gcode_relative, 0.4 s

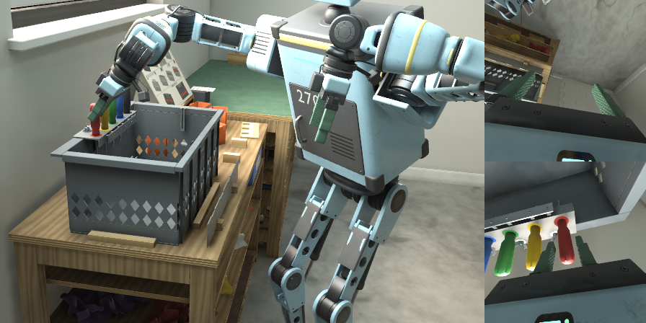R 634 -326 300, 41 -39 -83, 70 71 1, 40. L 368 249 383, 16 -13 -98, 62 78 0, 110. Base. Camera 1143 991 703, -57 -74 -36, -80 60 5

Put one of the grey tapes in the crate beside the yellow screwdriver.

T1 G91 G1 X-40.3 Y-12.2 Z77.2 A1.4 B1.7 C7.0 S84.6
